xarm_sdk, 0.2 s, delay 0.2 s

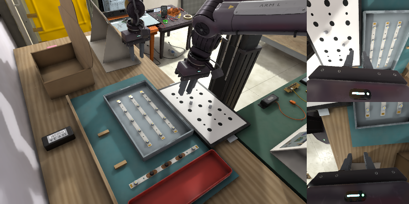R 413 -90 120, 0 0 -100, 99 11 0, 34. L 342 195 121, 14 -7 -99, 99 0 14, 24. Base. Camera 680 616 593, -31 -63 -71, -90 43 2
right.set_servo_cartesian([412.7, -89.8, 119.8, -179.9, 0.0, 96.2])
right.set_gripper_position(265)
left.set_servo_cartesian([341.6, 194.7, 120.8, 171.7, 3.9, 89.2])
left.set_gripper_position(188)
base.move(0.0, 0.0, 0.0)

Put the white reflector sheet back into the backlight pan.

right.set_servo_cartesian([412.7, -89.9, 119.7, -179.9, 0.0, 96.2])
left.set_servo_cartesian([279.6, 205.6, 121.8, 175.7, -1.4, 59.9])
